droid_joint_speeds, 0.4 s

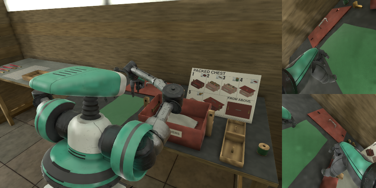R joints 118 7 -84 78 73 -86 65, 574 99 977, -10 0 -99, 99 12 -10, 44, tips 15 6 124, 15 87 126, 6 43 74, -10 40 66, -21 39 59. L joints 105 73 -90 96 83 -54 12, 606 356 856, -1 1 -100, -97 22 1, 44, tips 15 -6 124, 15 -87 125, 6 -44 74, -10 -40 66, -21 -39 59. Torso joints 146. Base. Camera -276 -453 1499, 76 46 -47, 49 -87 -6

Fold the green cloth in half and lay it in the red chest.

[-0.26, -0.36, -0.26, -0.31, -0.35, 0.34, 0.15, 0.54, 0.000, 0.000, 0.000, 0.000, 0.000, 0.000, 0.000, 0.000, 0.000, 0.000, 0.000, 0.000, 0.000, 0.000, 0.000, -0.01, -0.01, 0.00, -0.01, 0.00, 0.01, 0.00, 0.54, 0.000, 0.000, 0.000, 0.000, 0.000, 0.000, 0.000, 0.000, 0.000, 0.000, 0.000, 0.000, 0.000, 0.000, 0.000, 0.002, 0.000, 0.000, 0.000]
